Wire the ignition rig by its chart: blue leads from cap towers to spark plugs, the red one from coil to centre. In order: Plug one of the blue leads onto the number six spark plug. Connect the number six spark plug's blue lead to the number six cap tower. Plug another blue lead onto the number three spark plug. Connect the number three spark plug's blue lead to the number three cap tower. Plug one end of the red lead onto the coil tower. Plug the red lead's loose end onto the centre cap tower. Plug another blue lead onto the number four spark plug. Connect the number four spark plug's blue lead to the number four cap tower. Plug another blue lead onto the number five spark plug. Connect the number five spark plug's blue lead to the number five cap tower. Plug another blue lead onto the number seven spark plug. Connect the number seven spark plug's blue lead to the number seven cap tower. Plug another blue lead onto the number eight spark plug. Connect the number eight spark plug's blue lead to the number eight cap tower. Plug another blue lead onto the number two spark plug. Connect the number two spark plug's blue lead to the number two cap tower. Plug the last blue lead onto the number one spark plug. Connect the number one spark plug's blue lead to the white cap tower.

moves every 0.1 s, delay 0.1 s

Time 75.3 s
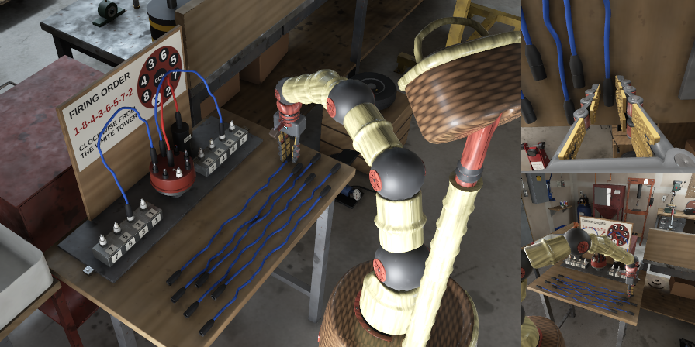C544 R517853630504600506418500557025e546729542

hold
hold
hold
hold
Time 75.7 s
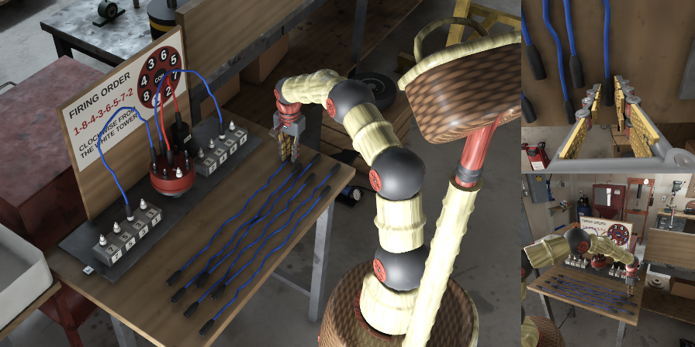C544 R516853631504600505418500557018e546729542

hold
hold
hold
hold
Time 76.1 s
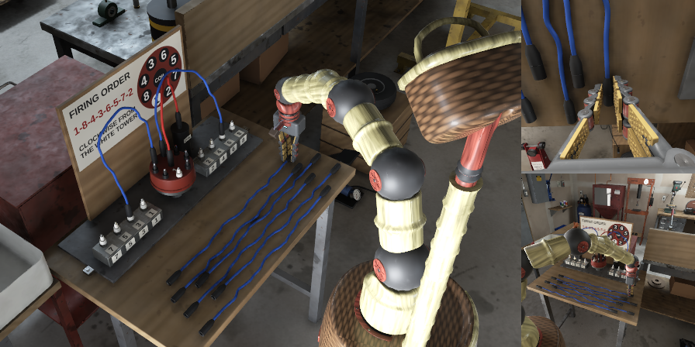C544 R516853631504600505418500557017e546729542

R501497498
R500489498500501501500
R498478499499502503500
R487469499496507511500
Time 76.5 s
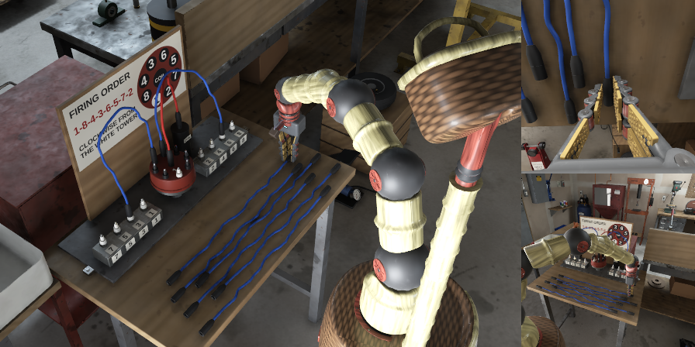C544 R516851630503600505418500558016e547727541

R476468498492512520500
R467473497489516527500
R463477498487518532500
R460481497486519534500
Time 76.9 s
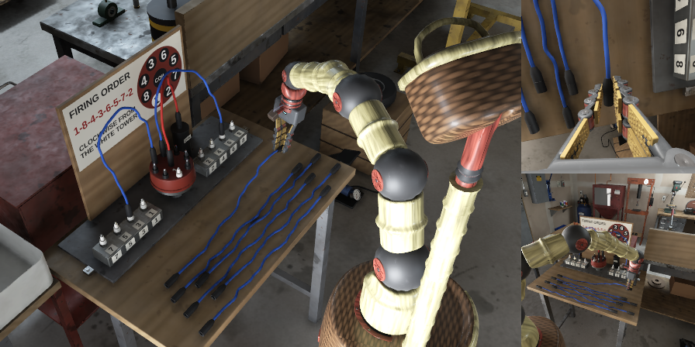C544 R506840630476597497432486572016e552725543

R460480498486518535500
R460479498486518535500
R460479498486518536500
R460479499486518535500
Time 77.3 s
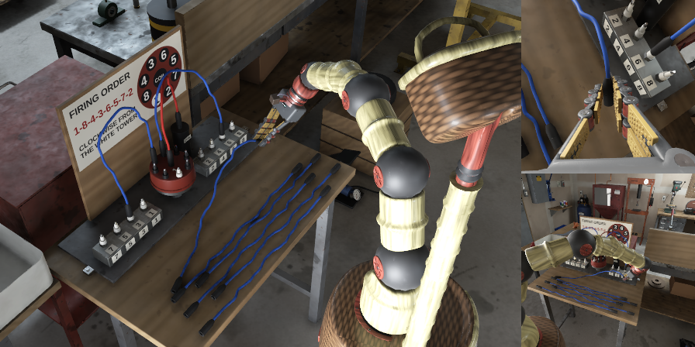C544 R488831630429570492466476591016e557729546

R460479499485518535500
R459478499485519534500
R459479499486519533500
R458483499487519530500
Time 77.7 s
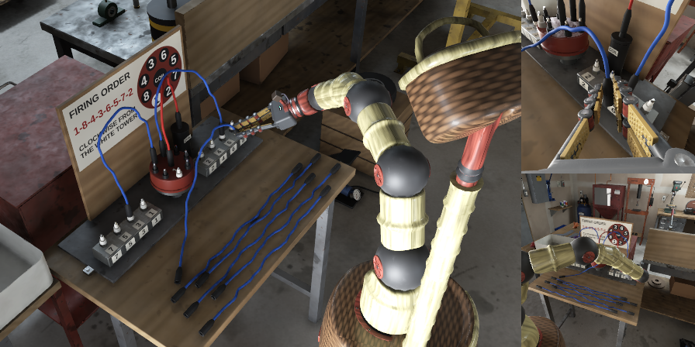C544 R473824630407536501496485599016e556736547

R459490500489517526500
R467502501493512517500
R478510501497506509500
R489509501
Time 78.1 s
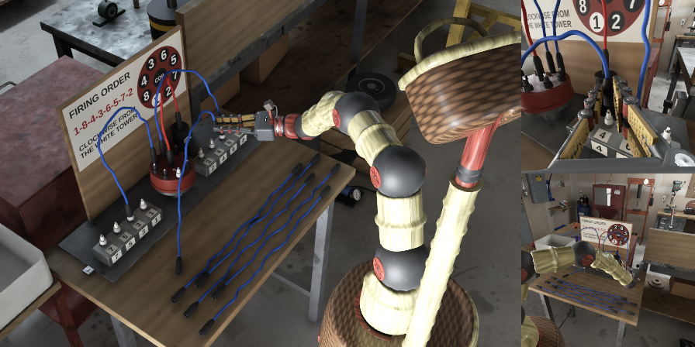C544 R458822631402509517517499598016e549743547

R497504499
Re499508495
hold
hold
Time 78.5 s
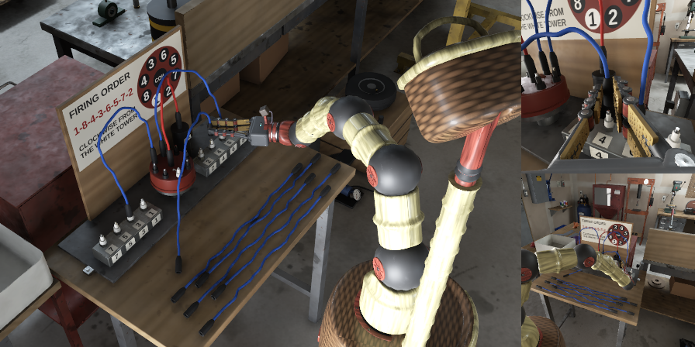C544 R457825631402507518518500598016e548745547

hold
hold
R501498499
R501499499
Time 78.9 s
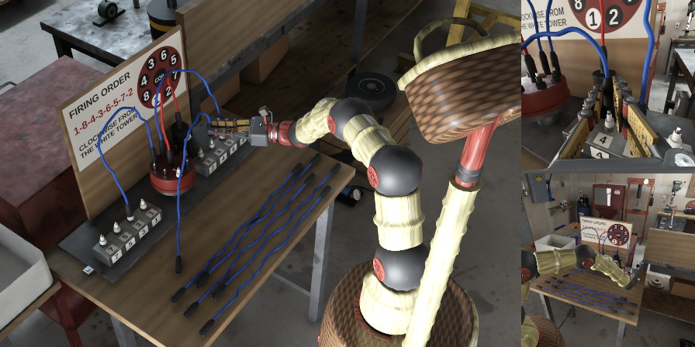C544 R456825631402507518518500598016e548745547

R501505499
R501511499
R501514499500500501500
R501513499
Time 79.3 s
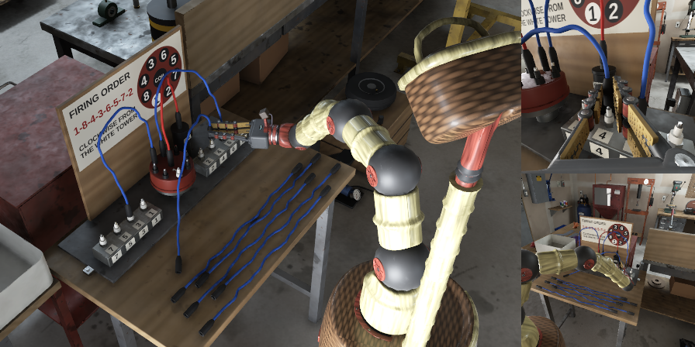C544 R457829632402507518518500598016e548749549

R501514498500500500500
R501514498500500499500
R501520498499500496500
R501524497498500495500
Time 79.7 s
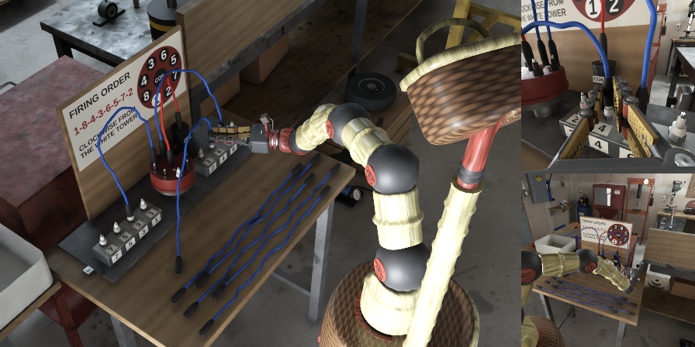C544 R457832631402506517517499599016e547752551

R502528496498501493500
R502532495498501493500
hold
R502526496
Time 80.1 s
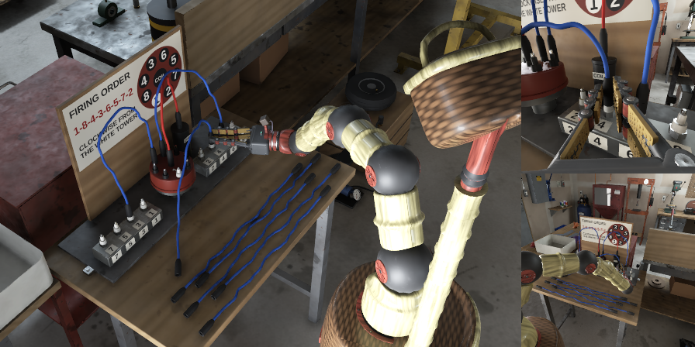C544 R457834631402506518518499598017e547754551

R502515496497500496500
R501507497498500497500
R501498498498500499500
R501492499499500500500
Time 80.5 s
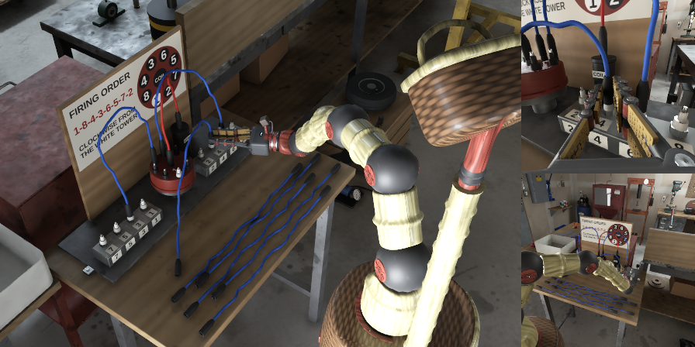C544 R457834631402507517517500598016e547753551

R501491499
hold
hold
R501491499500501501510
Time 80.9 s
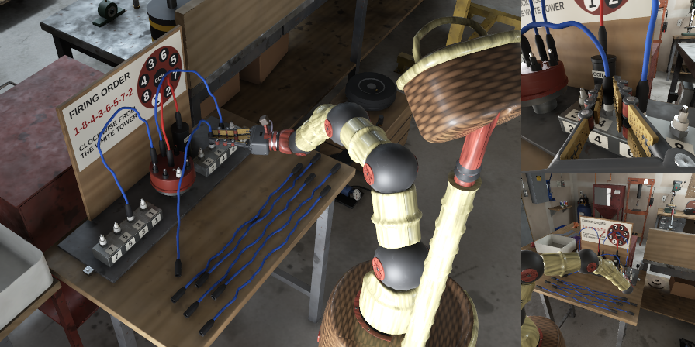C544 R457834631402507517517501598016e548752550

R501491499500500501509
R501491499501500501500
hold
hold
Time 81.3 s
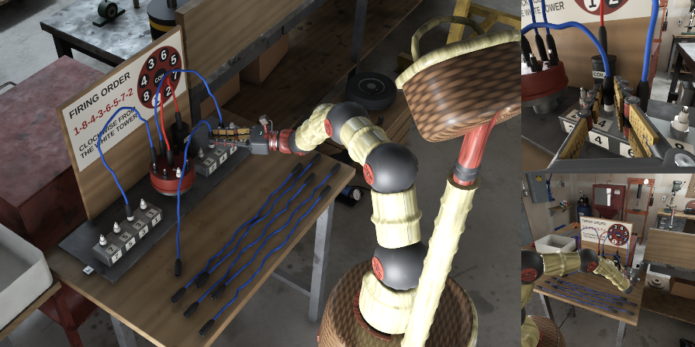C544 R457833631402507518518500598025e548751550

hold
R503504497
R511498497
R521490493501499499500
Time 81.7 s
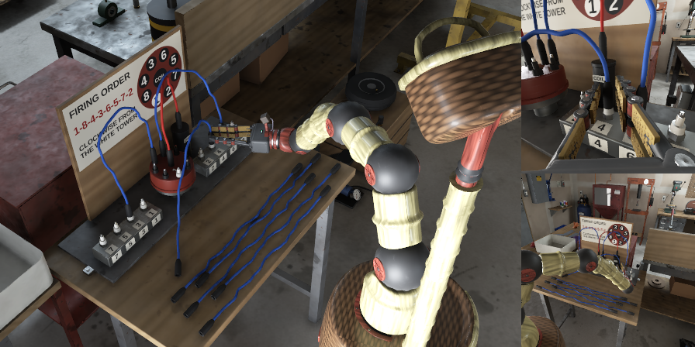C544 R459831631402506518518500598025e548750550

R531481484505497497500
R531477474512494495500
R520484462521488491500
R506493453528482489500
